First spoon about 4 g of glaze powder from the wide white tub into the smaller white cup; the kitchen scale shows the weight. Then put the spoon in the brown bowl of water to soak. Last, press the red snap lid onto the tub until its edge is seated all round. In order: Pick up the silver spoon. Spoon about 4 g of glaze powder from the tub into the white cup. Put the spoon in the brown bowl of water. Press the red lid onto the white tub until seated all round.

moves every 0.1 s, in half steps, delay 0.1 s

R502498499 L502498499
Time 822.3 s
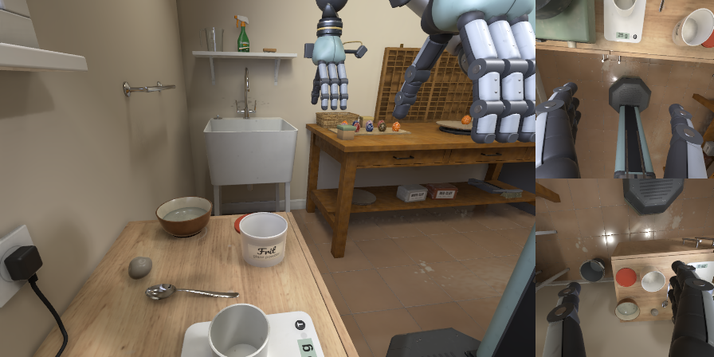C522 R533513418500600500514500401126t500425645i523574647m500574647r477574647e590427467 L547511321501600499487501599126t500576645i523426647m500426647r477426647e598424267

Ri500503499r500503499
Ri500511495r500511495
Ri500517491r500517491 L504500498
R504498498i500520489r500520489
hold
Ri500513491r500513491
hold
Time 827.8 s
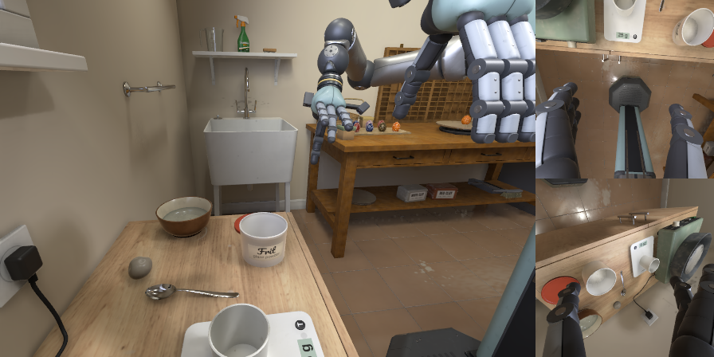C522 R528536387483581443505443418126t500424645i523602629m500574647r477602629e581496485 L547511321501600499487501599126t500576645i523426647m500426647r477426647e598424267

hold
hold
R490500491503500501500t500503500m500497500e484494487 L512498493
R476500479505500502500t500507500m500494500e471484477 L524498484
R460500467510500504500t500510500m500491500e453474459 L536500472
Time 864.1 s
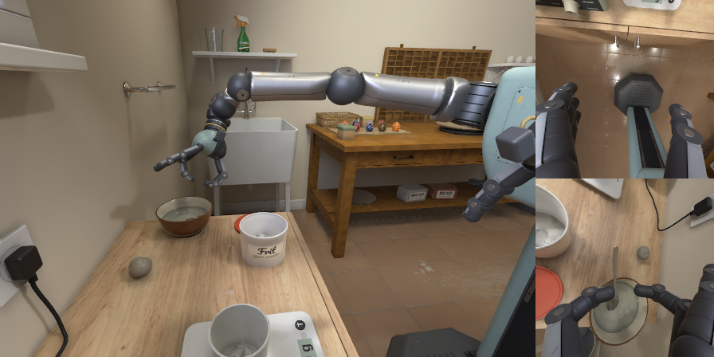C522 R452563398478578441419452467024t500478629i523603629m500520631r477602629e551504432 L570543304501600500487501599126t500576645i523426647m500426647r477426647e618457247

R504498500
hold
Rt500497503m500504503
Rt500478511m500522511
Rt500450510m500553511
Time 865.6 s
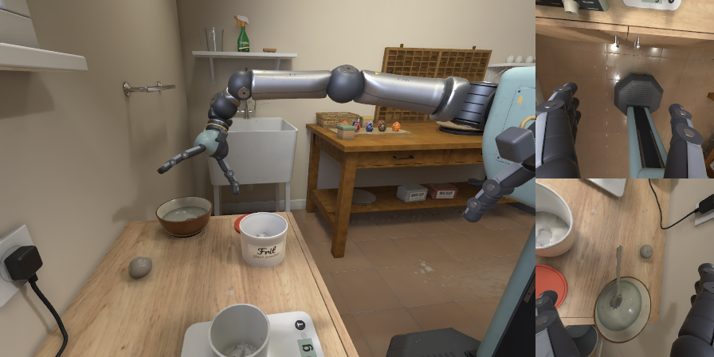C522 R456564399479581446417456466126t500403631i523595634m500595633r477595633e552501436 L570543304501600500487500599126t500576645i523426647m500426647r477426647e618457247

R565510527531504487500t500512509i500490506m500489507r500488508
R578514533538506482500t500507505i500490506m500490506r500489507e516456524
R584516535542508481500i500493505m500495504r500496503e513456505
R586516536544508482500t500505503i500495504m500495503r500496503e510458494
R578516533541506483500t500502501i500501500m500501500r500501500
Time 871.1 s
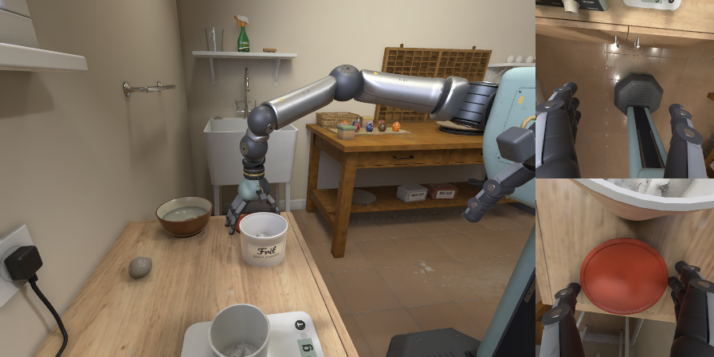C522 R487601415499600500408499462124t500427644i523578645m500568645r477578645e553502441 L570543304501600500487500599126t500576645i523426647m500426647r477426647e618457247

Rt500506501m500490502
Rt500502502i500498501m500495502r500497501
Rt500506503i500496502m500493503r500495502
Rt500510504i500494503m500491503r500494503
Rt500512503i500494502m500490502r500494502
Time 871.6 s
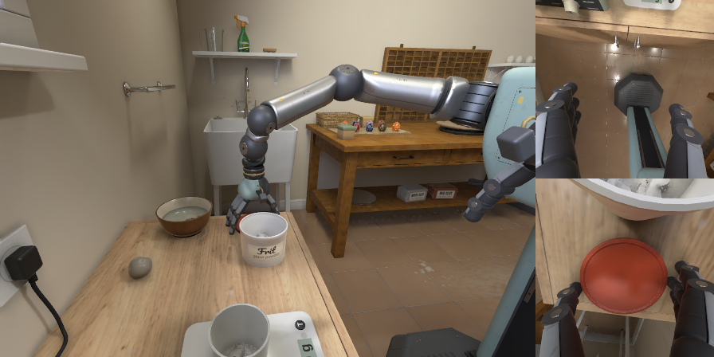C522 R487600415499600500408500462121t500429645i523576646m500567646r477575646e553502441 L570543304501600500487500599126t500576645i523426647m500426647r477426647e618457247

R503506501m500489502r500496501
hold
Rm500488502r500497501
hold
R503502501
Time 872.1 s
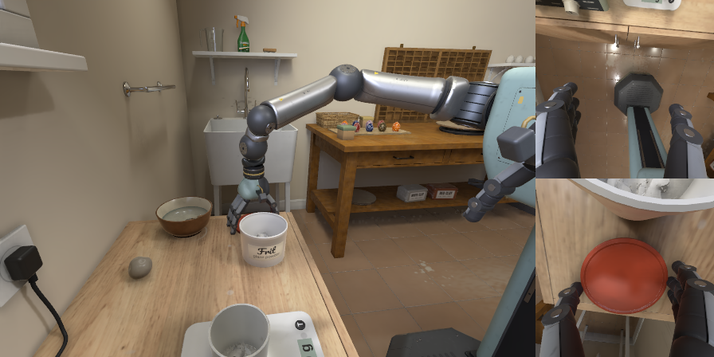C522 R487600414500600501408500462119t500430645i523574646m500567645r477572647e553502440 L570543304501600500487500599126t500576645i523426647m500426647r477426647e618457247

R503500501
hold
Rt500511502m500486502
hold
hold
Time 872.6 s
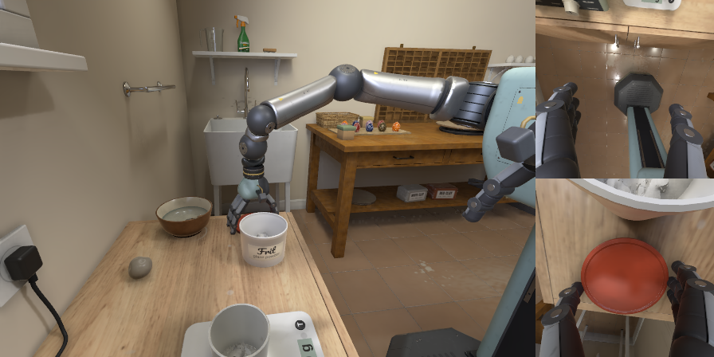C522 R487600414500600501408500462119t500431645i523573646m500568645r477572647e553502440 L570543304501600500487501599126t500576645i523426647m500426647r477426647e618457247

hold
hold
Rm500484503
hold
hold
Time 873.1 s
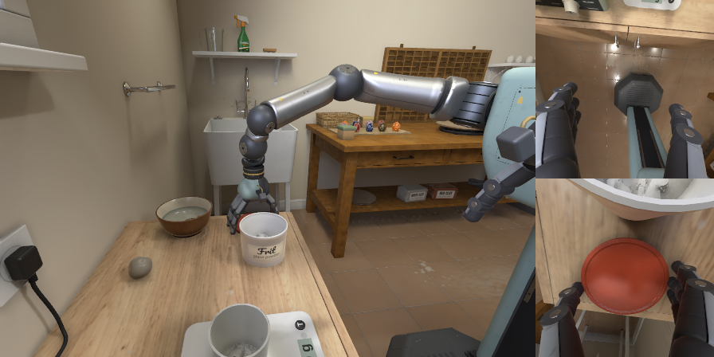C522 R487600414500600501408500462119t500431645i523573646m500568645r477572647e553502441 L570543304501600500487500599126t500576645i523426647m500426647r477426647e618457247

R504488500
R504476500
R503462501t500509502i500497501m500485503r500497501
R503450501
R502434499
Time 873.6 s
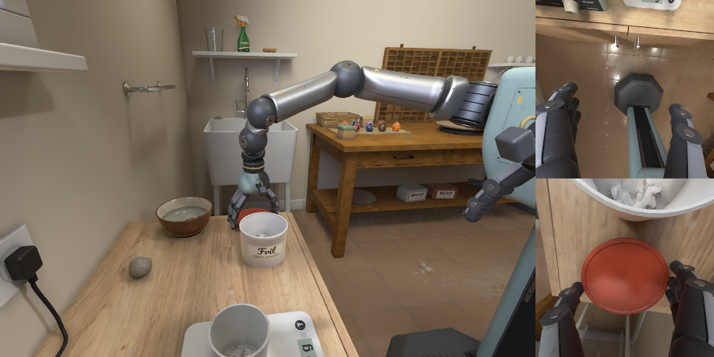C522 R487593415500600501408500462119t500431645i523570647m500568645r477569648e554498441 L570543304501600500487501599126t500576645i523426647m500426647r477426647e618457247

R502420499e508456488
R502418499
R502428499
R503448501
R503468501
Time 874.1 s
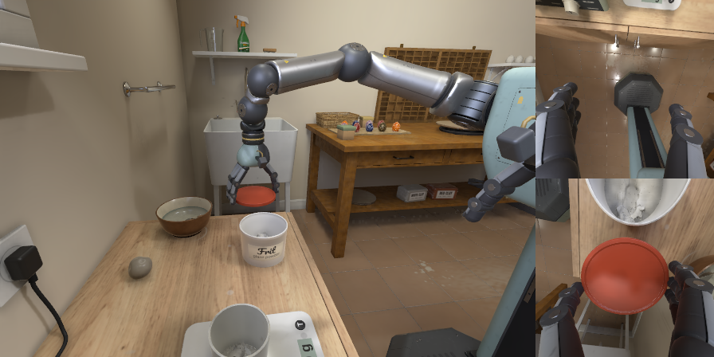C522 R487574415500600501408500461119t500431645i523570648m500568645r477569648e556488440 L570543304501600500487500599126t500576645i523426647m500426647r477426647e618457247

R503482501
R503494501
hold
hold
R506500489
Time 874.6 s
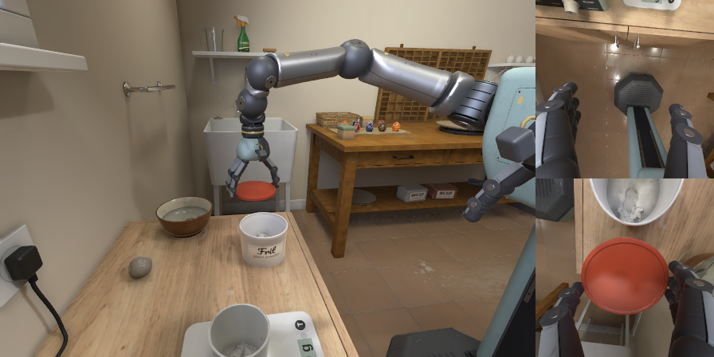C522 R487572415500600501408500462119t500431645i523570648m500568645r477569648e556487439 L570543304501600500487501599126t500576645i523426647m500426647r477426647e618457247

R509500475
R512498456503500501500
R514498440505500502500
R519500425508500503500e495492450
R520500416508500503500e498482438
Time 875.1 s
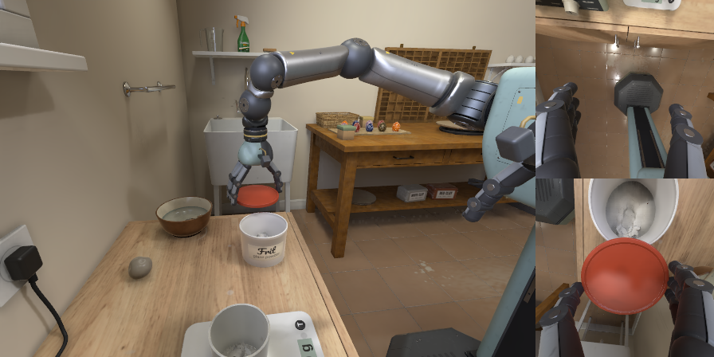C522 R490572401499600504408501462119t500431645i523570648m500568645r477569648e555486433 L570543304501600500487501599126t500576645i523426647m500426647r477426647e618457247

R521498414506500504500e499484434
R520498418506500504500
R520502433505500502500
R515506448505500502500
R510512468505500502500
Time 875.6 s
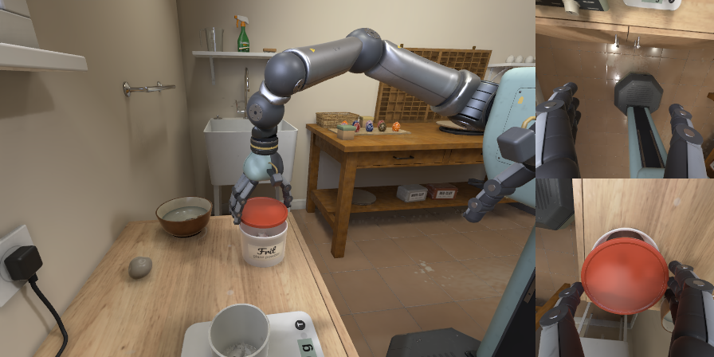C522 R494573381496599510408501462119t500431645i523570648m500568645r477569648e555484418 L570543304501600500487500599126t500576645i523426647m500426647r477426647e618457247

R507516484503500503500
R505516496
R503514501t500508503m500484504
R502510504500500500500
R500504506
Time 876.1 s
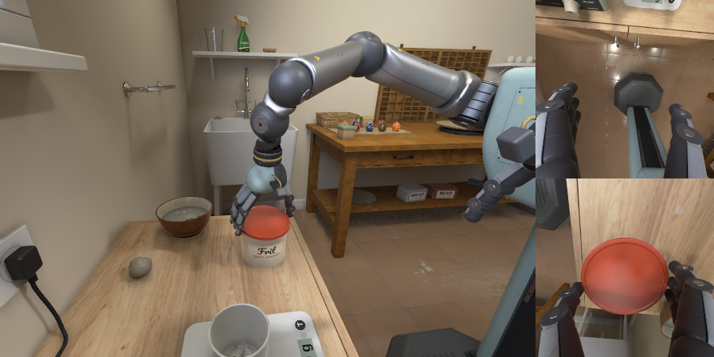C522 R495577379495599512408500462119t500430645i523570648m500567645r477569648e554487416 L570543304501600500487500599126t500576645i523426647m500426647r477426647e618457247

R499500507
R498500510
R500500511497500499500
R499502509495500498500
R500502506492500497500
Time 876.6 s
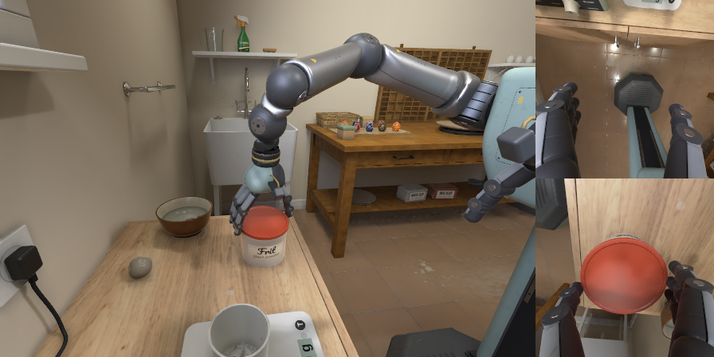C522 R494578381496599511408500462119t500430645i523570648m500567646r477569648e554487418 L570543304501600500487500599126t500576645i523426647m500426647r477426647e618457247

R500502506492500497500
R500502506493500499500
R500504504495500498500
R502504504494500496500
R502502504492500497500
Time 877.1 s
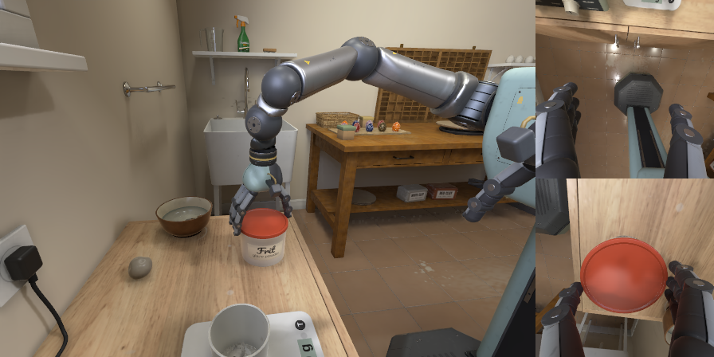C522 R494579382499600504408501462119t500430645i523570648m500567646r477569648e553489421 L570543304501600500487500599126t500576645i523426647m500426647r477426647e618457247

R500502504493500499500
R502502504495500498500
hold
R503500501
hold
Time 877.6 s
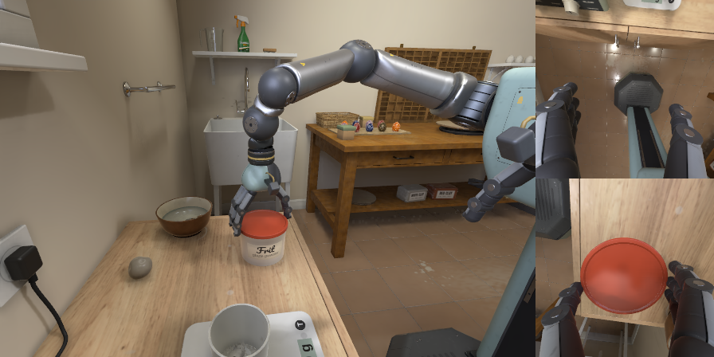C522 R494580382500600500408500462119t500430645i523570648m500567646r477569648e553489423 L570543304501600500487500599126t500576645i523426647m500426647r477426647e618457247

hold
Rt500507501m500490502
Rt500502501m500497501
Rt500499500m500501500
Ri500501500r500501500
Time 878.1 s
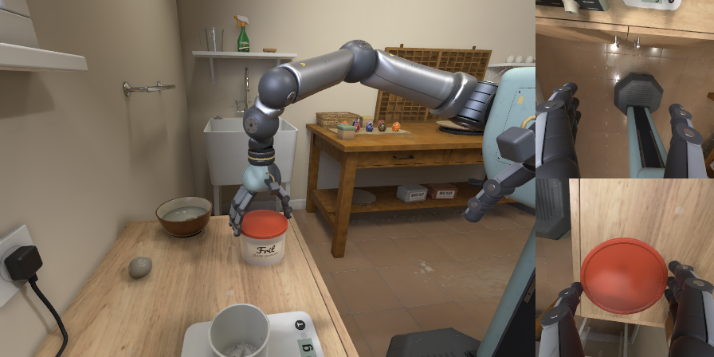C522 R494580382500600500408500462121t500429645i523570648m500568646r477569648e553490424 L570543304501600500487500599126t500576645i523426647m500426647r477426647e618457247

Rt500499500i500502500m500501500r500502500
hold
Rt500497500i500503499m500503500r500503499
Ri500501499m500502500r500501499
Ri500501500m500502501
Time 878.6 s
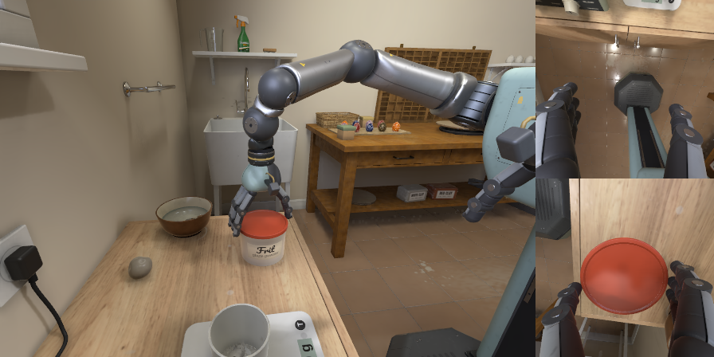C522 R494580382501600500408501462126t500425645i523573647m500571645r477571647e553490423 L570543304501600500487500599126t500576645i523426647m500426647r477426647e618457247

Rm500504501r500501500
Rm500503501
Rr500502500
R501496502
R503494503i500500499m500499500
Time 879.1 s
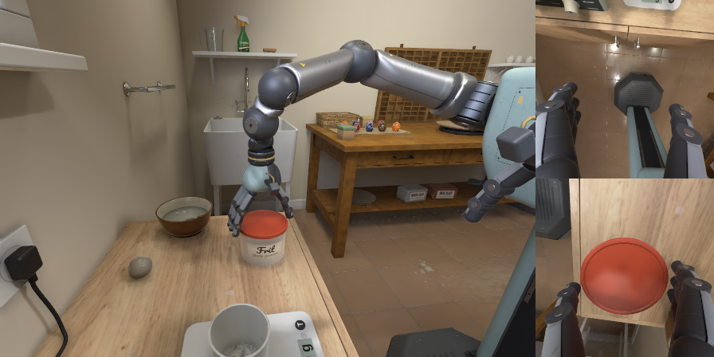C522 R493580382501600500408501462126t500425645i523573647m500574646r477573647e553490423 L570543304501600500487500599126t500576645i523426647m500426647r477426647e618457247

R505490502
R507484501
R507478501
R507480501
R507486501
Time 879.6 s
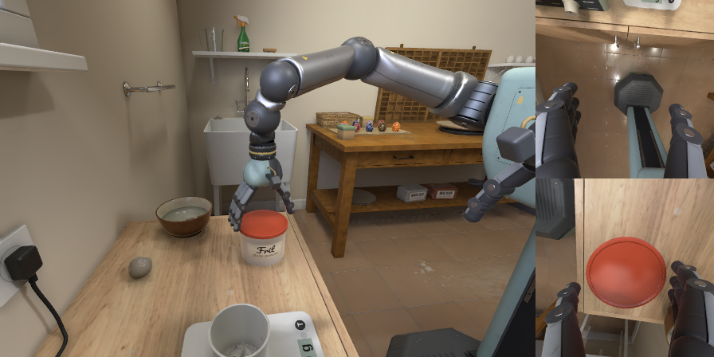C522 R495576383500600500408500462126t500425645i523573646m500573646r477574647e554487424 L570543304501600500487500599126t500576645i523426647m500426647r477426647e618457247

hold
hold
hold
hold
hold
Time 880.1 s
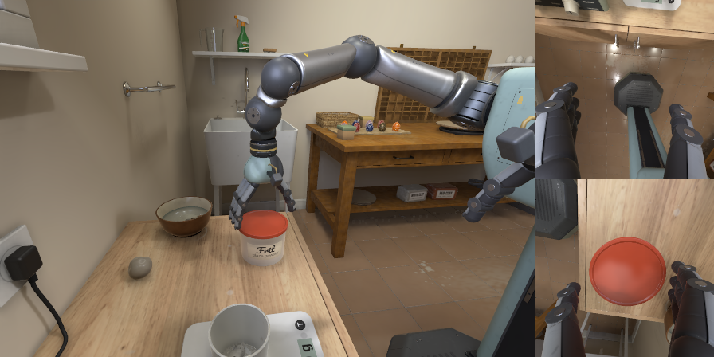C522 R495575383501600500408501462126t500425645i523573646m500573646r477574647e554487425 L570543304501600500487500599126t500576645i523426647m500426647r477426647e618457247

R503498503
hold
R501498502
hold
hold
